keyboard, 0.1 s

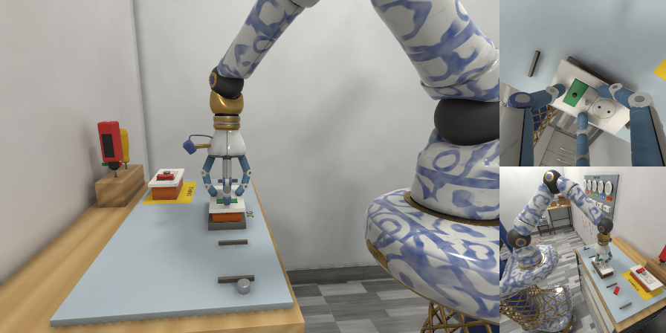R -51 226 576, -1 100 -7, -9 7 99, 53, tips 0 -38 147, 30 17 144, -27 15 144. Base. Camera 302, 0 27 96, 100 -1 0

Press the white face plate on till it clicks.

> f1 z18 index 1 0 0 middle -2 1 0
